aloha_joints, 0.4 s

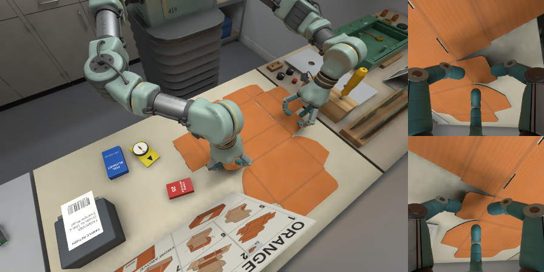R joints 80 26 -81 63 -119 97 97, 626 -149 35, 1 24 -97, 1 97 24, 44, tips 0 -34 135, 24 14 133, -24 14 133. L joints 72 23 -62 63 -140 111 88, 626 150 35, 0 -24 -97, 0 97 -24, 44, tips 0 34 135, 24 -14 132, -24 -14 133. Torso joints 357. Base. Camera 807 -365 578, -46 30 -84, 54 84 1
[1.251, 0.403, -1.085, 1.094, -2.437, 1.944, 1.543, 0.31, 0.000, 0.034, 0.135, 0.024, -0.014, 0.132, -0.024, -0.014, 0.133, 1.397, 0.445, -1.421, 1.096, -2.072, 1.695, 1.686, 0.31, 0.000, -0.034, 0.135, 0.024, 0.014, 0.133, -0.024, 0.014, 0.133, 0.357, 0.000, 0.000, 0.000]

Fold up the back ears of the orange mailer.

[1.237, 0.354, -0.976, 1.091, -2.343, 1.913, 1.572, 0.25, 0.000, 0.023, 0.130, 0.024, -0.013, 0.133, -0.024, -0.014, 0.133, 1.375, 0.412, -1.309, 1.095, -1.975, 1.659, 1.707, 0.26, 0.000, -0.022, 0.130, 0.024, 0.014, 0.133, -0.024, 0.014, 0.133, 0.356, 0.000, 0.000, 0.000]
